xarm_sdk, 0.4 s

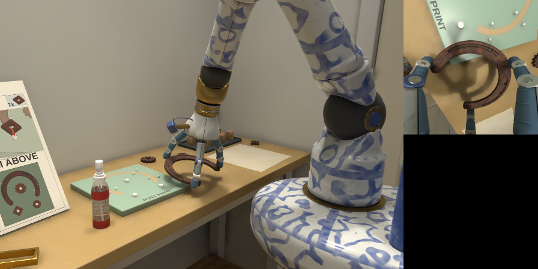R 428 -35 47, 22 -3 -98, 52 -84 14, 142, tips 0 -82 146, 71 41 146, -72 41 146. Base. Camera -24 780 383, 45 -85 -26, -88 -48 3
arm.set_servo_cartesian([427.8, -34.6, 46.6, 172.0, -9.7, 32.9])
arm.set_gripper_position(850)
arm.move_thumb(0.0, -81.7, 146.4)
arm.move_index(70.6, 41.2, 146.2)
arm.move_middle(-71.9, 41.1, 145.8)
base.move(0.0, 0.0, 0.0)

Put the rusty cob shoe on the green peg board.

arm.set_servo_cartesian([471.3, 4.8, 60.1, 168.5, -20.3, 30.2])
arm.set_gripper_position(798)
arm.move_thumb(0.0, -66.3, 150.3)
arm.move_index(53.9, 30.9, 151.2)
arm.move_middle(-51.9, 30.1, 151.8)
base.move(-0.1, 0.1, 0.0)
